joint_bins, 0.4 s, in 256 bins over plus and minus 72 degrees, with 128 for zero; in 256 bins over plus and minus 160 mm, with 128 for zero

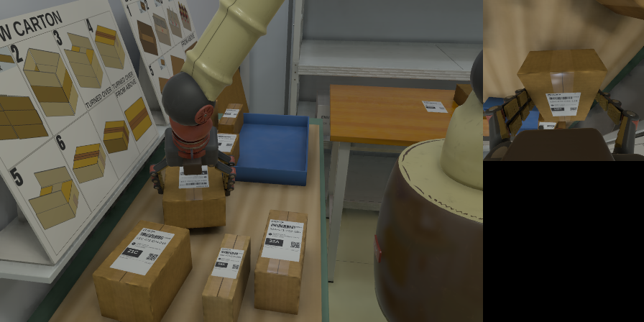R joints -12 10 51 83 -45 44 -55, 588 -20 86, 12 -47 -87, 98 22 2, 121. Torso joints 258. Camera 409 708 542, 10 -88 -47, -99 -10 -1

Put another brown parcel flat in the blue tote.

136 118 121 133 145 139 130 209 128
